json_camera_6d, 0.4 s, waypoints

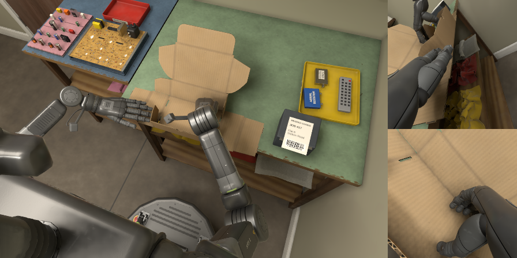R 32 -37 929, 8 42 90, 5 -91 42, 66, tips 15 5 124, 21 87 126, 4 87 125, -13 88 122, -28 90 109. L -243 -28 975, 36 37 86, -93 5 36, 29, tips 56 -104 74, 27 -144 97, 5 -151 104, -18 -145 97, -40 -121 88. Base. Camera 1621, -7 -43 -90
{"right": {"position": [0.032, -0.037, 0.929], "rotation": [-0.996, -0.009, 0.094, 0.048, -0.907, 0.418], "gripper": 0.066, "thumb": [0.015, 0.005, 0.124], "index": [0.021, 0.087, 0.126], "middle": [0.004, 0.087, 0.125], "ring": [-0.013, 0.088, 0.122], "little": [-0.028, 0.090, 0.109]}, "left": {"position": [-0.243, -0.028, 0.975], "rotation": [-0.088, 0.929, -0.358, -0.930, 0.052, 0.364], "gripper": 0.029, "thumb": [0.056, -0.104, 0.074], "index": [0.027, -0.144, 0.097], "middle": [0.005, -0.151, 0.104], "ring": [-0.018, -0.145, 0.097], "little": [-0.040, -0.121, 0.088]}, "base": [0.000, 0.000, 0.000]}

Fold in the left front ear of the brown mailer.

{"right": {"position": [0.033, -0.023, 0.943], "rotation": [-0.996, -0.005, 0.091, 0.047, -0.884, 0.465], "gripper": 0.066, "thumb": [0.015, 0.006, 0.125], "index": [0.021, 0.087, 0.125], "middle": [0.005, 0.087, 0.127], "ring": [-0.013, 0.088, 0.122], "little": [-0.028, 0.090, 0.109]}, "left": {"position": [-0.190, -0.057, 0.990], "rotation": [-0.264, 0.938, -0.223, -0.885, -0.143, 0.444], "gripper": 0.030, "thumb": [0.056, -0.104, 0.074], "index": [0.027, -0.143, 0.097], "middle": [0.004, -0.154, 0.101], "ring": [-0.018, -0.145, 0.098], "little": [-0.040, -0.123, 0.085]}, "base": [0.000, 0.000, 0.000]}
